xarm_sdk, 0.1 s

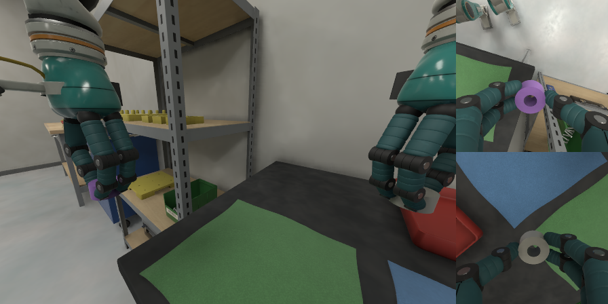R 380 -194 145, 1 1 -100, -32 95 1, 26, tips 0 -22 145, 12 22 146, -12 22 146. L 379 200 139, -1 0 -100, 34 94 0, 26, tips 0 22 145, 12 -20 146, -12 -23 146. Base. Head 5 15. Camera 202 9 233, 96 8 -26, 9 -100 0
right.set_servo_cartesian([380.1, -194.5, 145.4, 179.3, 0.6, -161.1])
right.set_gripper_position(178)
right.move_thumb(0.0, -21.8, 144.8)
right.move_index(11.5, 21.8, 146.3)
right.move_middle(-11.5, 21.8, 145.9)
left.set_servo_cartesian([378.6, 199.7, 138.7, -179.8, -0.3, 160.4])
left.set_gripper_position(177)
left.move_thumb(0.0, 22.0, 145.0)
left.move_index(11.5, -19.9, 145.8)
left.move_middle(-11.5, -22.7, 146.5)
base.move(0.0, 0.0, 0.0)
head.move(5.1, 15.0)

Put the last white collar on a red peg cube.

right.set_servo_cartesian([379.9, -195.4, 145.1, 179.3, 0.7, -161.1])
right.set_gripper_position(77)
right.move_thumb(0.0, -6.5, 138.9)
right.move_index(11.5, 8.8, 142.3)
right.move_middle(-11.5, 10.0, 142.0)
left.set_servo_cartesian([377.9, 198.7, 139.3, -179.9, -0.3, 160.4])
left.set_gripper_position(76)
left.move_thumb(0.0, 5.9, 139.0)
left.move_index(11.5, -7.3, 141.2)
left.move_middle(-11.5, -8.0, 141.6)
base.move(-12.0, -20.2, -1.5)
